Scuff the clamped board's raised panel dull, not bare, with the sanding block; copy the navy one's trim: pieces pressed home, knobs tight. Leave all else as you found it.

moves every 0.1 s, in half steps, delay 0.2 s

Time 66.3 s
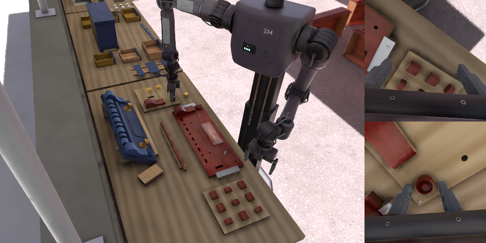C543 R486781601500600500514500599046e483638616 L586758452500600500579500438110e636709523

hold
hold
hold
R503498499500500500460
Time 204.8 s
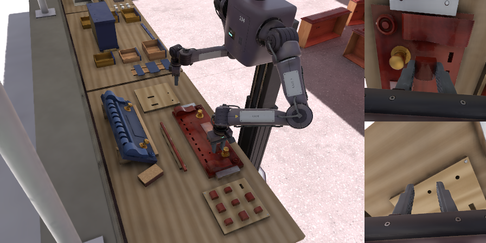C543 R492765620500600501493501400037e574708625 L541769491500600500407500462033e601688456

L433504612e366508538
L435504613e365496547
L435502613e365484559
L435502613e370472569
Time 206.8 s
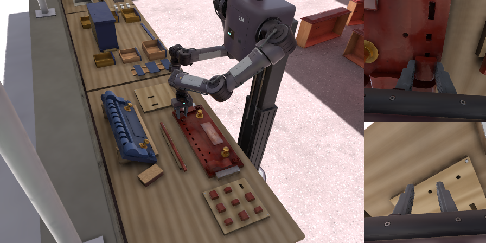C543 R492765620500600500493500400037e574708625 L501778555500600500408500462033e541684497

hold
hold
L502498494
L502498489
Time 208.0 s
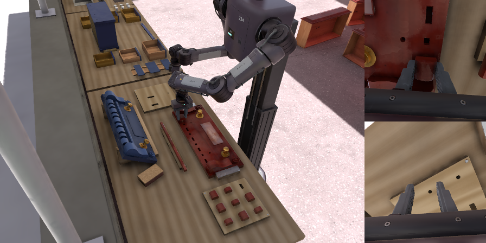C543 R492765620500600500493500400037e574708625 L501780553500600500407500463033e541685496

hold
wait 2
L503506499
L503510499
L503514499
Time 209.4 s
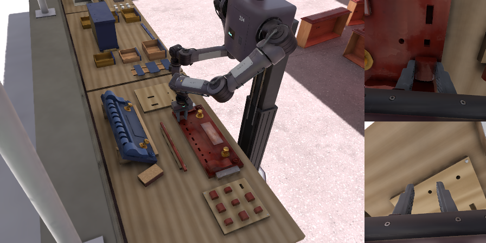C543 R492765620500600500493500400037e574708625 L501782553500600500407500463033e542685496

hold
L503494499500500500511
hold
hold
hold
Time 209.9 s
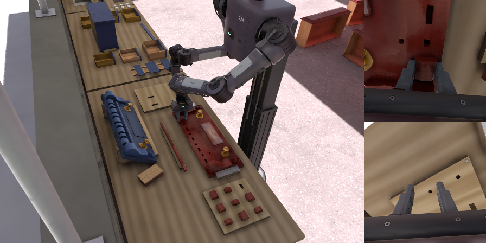C543 R492765620500600500493500400037e574708625 L501782553500600500407500463033e542685496

hold
hold
L504490498
L504474498
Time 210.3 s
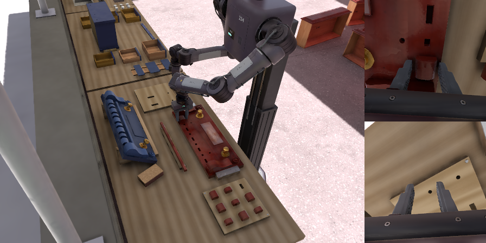C543 R492765620500600500493500400037e574708625 L501781553500600500407500463044e542685496

L509464482
L521460458
L533468428
L545482403
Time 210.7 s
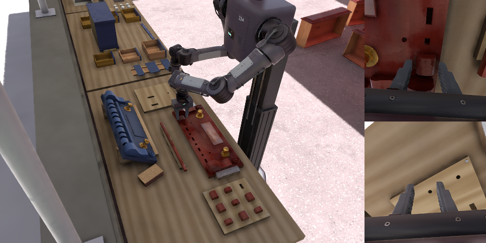C543 R492765620500600500493500400037e574708625 L502775550500600500407500463044e543684489

L554494387
L556496384e561480401
L553496384e565472406
L552496386e573468416
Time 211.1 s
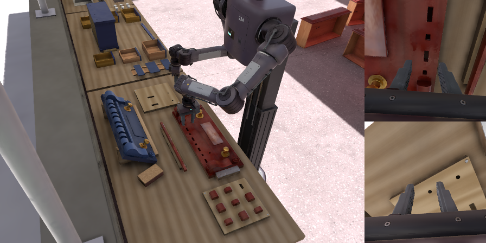C543 R492765620500600500493500400037e574708625 L512772528500600500407500463044e555681467

L552494386
L554494387500498500500
L553496384
L553496384
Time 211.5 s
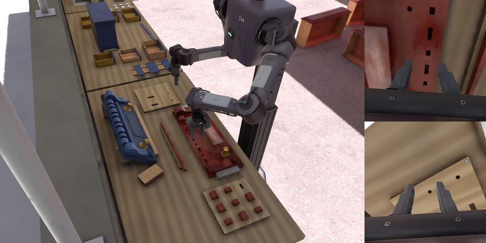C543 R492765620500600500493500400037e574708625 L524770503500600500407500463044e573673449

L553496384
L554496387
L552494386
L552494386
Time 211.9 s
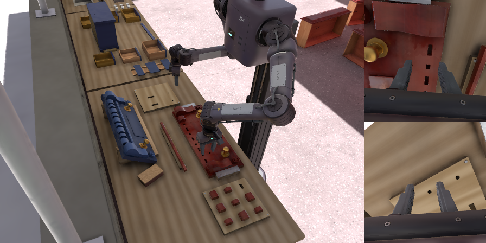C543 R492765620500600500493500400037e574708625 L535770476500600501408500462044e593663440

L552494386
L553494388
L547506401498500499500
L534524427
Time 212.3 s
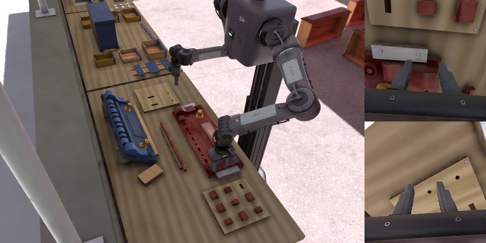C543 R492765620500600500493500400037e574708625 L547769451500600501408500462044e607653438

L521532458e493506500
L508534484e486510500
L501524498e487512501
L502510504e493504500
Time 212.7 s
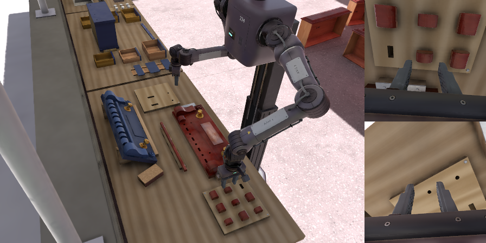C543 R492765620500600501493501400037e574709625 L554774436500600500407500462044e607653438

Le497502501
hold
hold
hold
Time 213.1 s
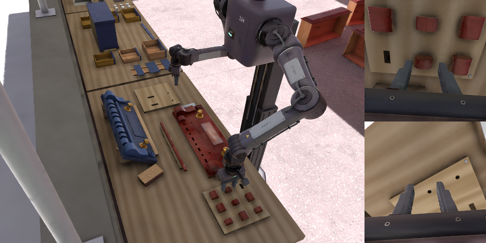C543 R492765620500600500493500400037e574708625 L554777436500600500408500462044e606654438

hold
hold
L499498504
hold
L499498504
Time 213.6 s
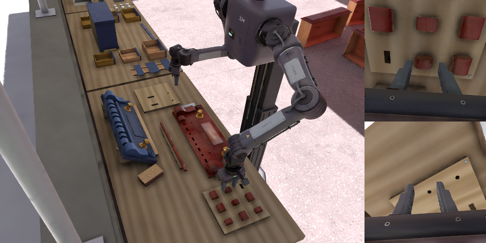C543 R492765620500600501493501400037e574708625 L553777436500600500408500462044e606654438

hold
hold
L503506502
L507516504
L506522506
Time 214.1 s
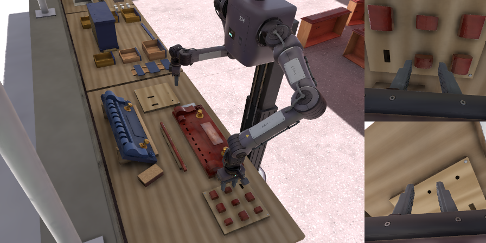C543 R492765620500600501493501400037e574708625 L553777436500600500408500462044e606655438

L502522504
L501516503
L501510503
L501506503
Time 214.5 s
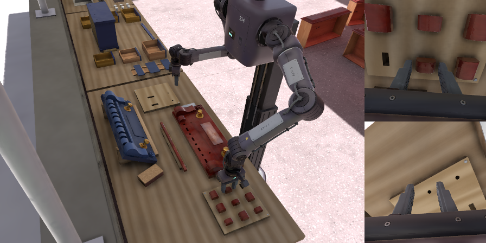C543 R492765620500600501493501400037e574708625 L554782437500600500408500462044e604657439

hold
hold
hold
L501498503500500500460
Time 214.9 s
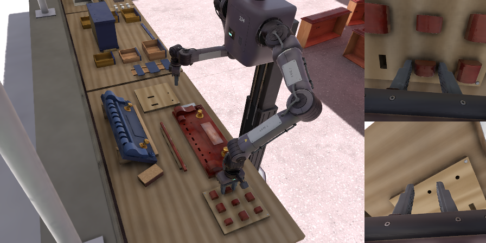C543 R492765620500600501493501400037e574708625 L554783437500600500408500462044e604658439

L501498503500500500460
L501496503500500500460
hold
L502498501499500502460
hold
L502490501
L501474503
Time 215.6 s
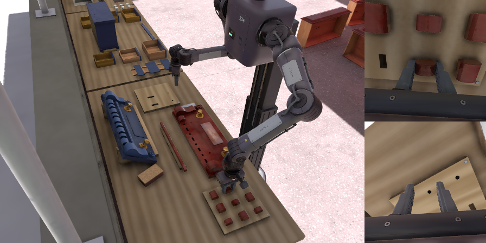C543 R492765620500600500493501400037e574708625 L554783437500600500408500462033e604658439

L499450504
L501424506
L492420523
L477438557
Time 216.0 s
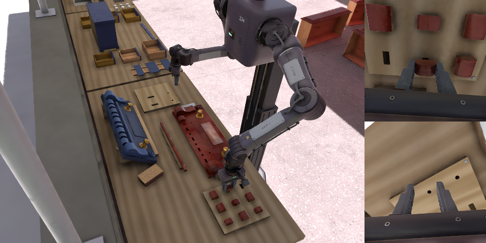C543 R492765620500600501493501400037e574708625 L554775437500600500407500462033e609652438

L462466585501500498500
L453492603
L449508613e436540503
L450512615e425544508
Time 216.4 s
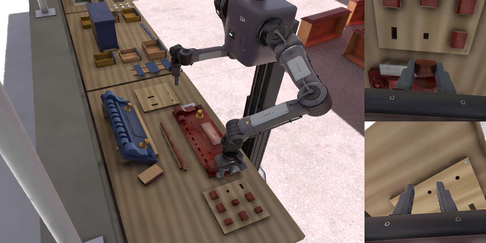C543 R493765620500600501493501400037e574708625 L548764451500600500408500462033e606653438

L451512614e422548516
L453512613e420552523
L452512615e414552532
L451512614
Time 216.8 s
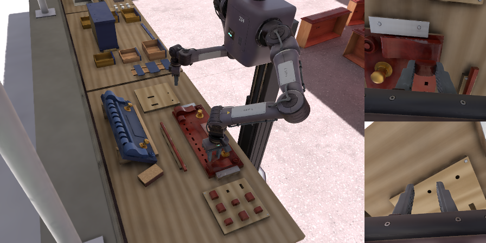C543 R492765620500600501494501400037e574708625 L536767476500600500408500462033e589664441

L449510613
L451510614
L452512612
L452512612
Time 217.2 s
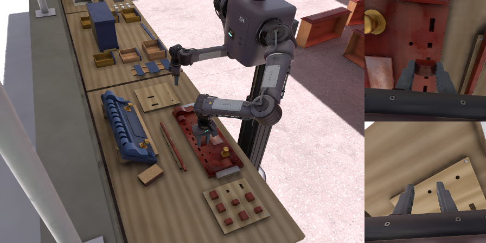C543 R492765620500600501493501400037e574709625 L524770501500600500408500462033e569675452

L451510614
L452510612e426522593
L453510606e436514592
L458510595e448510588
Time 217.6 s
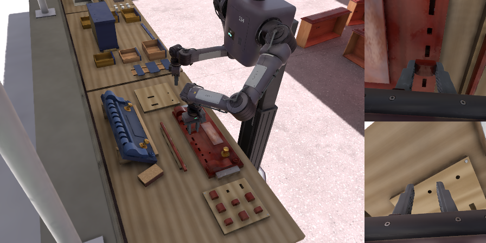C543 R492765620500600500493500400037e574709625 L513773526500600500408500462033e552682471

L472512568
L488518533
L499518509
L503508499
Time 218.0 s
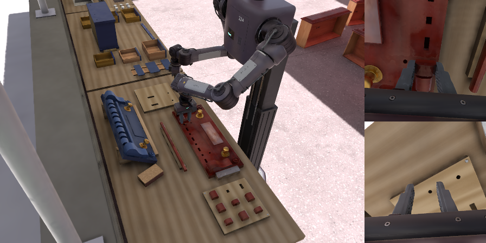C543 R492765620500600500493500400037e574708625 L505776544500600500408500462033e544684486

hold
hold
hold
hold
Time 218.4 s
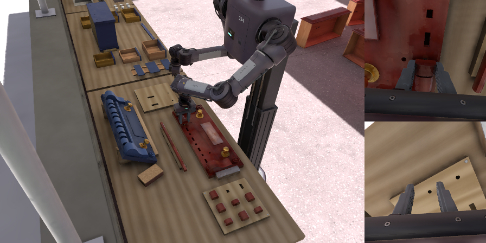C543 R492765620500600500494500400037e574708625 L505778544500600500408500462033e545685486

hold
L505500496
hold
hold
